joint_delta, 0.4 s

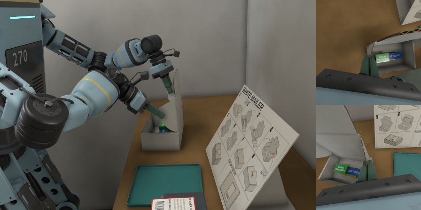R joints 59 23 -76 103 10 -73 67, 517 -35 151, 73 14 -67, 20 -98 1, 2. L joints 52 23 -34 87 40 -92 3, 564 194 167, 31 -15 -94, -49 -87 -2, 2. Torso joints 512. Base. Camera 533 -913 497, -3 94 -33, 100 0 -9

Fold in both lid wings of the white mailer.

R483403498443407358623501 L466475505552406482681501
